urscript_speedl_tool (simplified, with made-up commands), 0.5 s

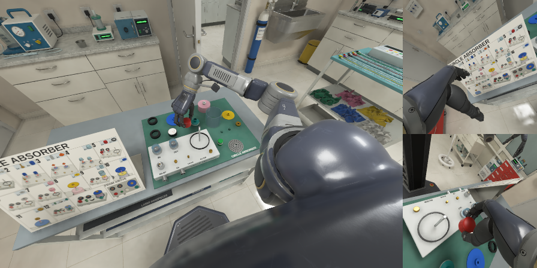R -68 462 409, 0 100 1, -63 1 -78, 35, tips 15 22 124, 24 72 125, 6 72 125, -11 43 56, -22 42 51. L -464 321 -12, 0 100 0, 50 0 -86, 96, tips 15 12 123, 21 -106 124, 4 -106 125, -13 -107 122, -28 -104 102. Base. Head -30 54. Camera 630, 0 81 59, 100 0 0

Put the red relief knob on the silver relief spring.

right: speedl(in_tool([0.014, 0.248, 0.038, 0.00, 0.00, -1.30]), a=5)
right: rq_move(200)
right: set_thumb([-0.001, -0.003, 0.000])
right: set_index([0.000, 0.002, 0.000])
right: set_middle([-0.002, 0.004, 0.002])
right: set_ring([0.000, 0.000, 0.000])
right: set_little([0.000, 0.000, 0.000])
left: speedl(in_tool([-0.001, 0.000, 0.000, 0.00, 0.00, 0.00]), a=5)
left: rq_move(0)
left: set_thumb([0.000, 0.000, 0.000])
left: set_index([0.000, 0.000, 0.000])
left: set_middle([0.000, 0.000, 0.000])
left: set_ring([0.000, 0.000, 0.000])
left: set_little([0.000, 0.000, 0.000])
set_base([0.000, 0.000, 0.000])
set_head([0.00, 0.00])
